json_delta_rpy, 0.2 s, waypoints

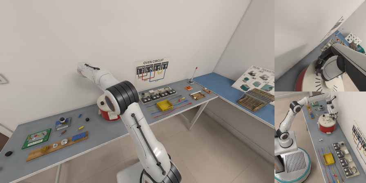R 712 99 176, -1 0 -100, 26 -97 0, 17, tips 21 47 176, 34 85 178, 9 86 177, -14 59 81, -31 59 73. Camera 22 124 682, 73 -30 -61, -38 -92 0

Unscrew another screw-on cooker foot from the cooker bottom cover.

{"arm": {"position": {"x": 0.1, "y": 0.1, "z": -0.1}, "rotation": {"roll": -0.1, "pitch": 0.1, "yaw": 5.8}, "grip": 0.02, "thumb": {"thumb_x": 1.4, "thumb_y": 13.7, "thumb_z": -4.3}, "index": {"index_x": -1.4, "index_y": -6.3, "index_z": -2.7}, "middle": {"middle_x": 0.0, "middle_y": -5.9, "middle_z": -2.8}, "ring": {"ring_x": -0.2, "ring_y": 1.5, "ring_z": -0.8}, "little": {"little_x": 0.7, "little_y": -0.3, "little_z": 0.0}}}
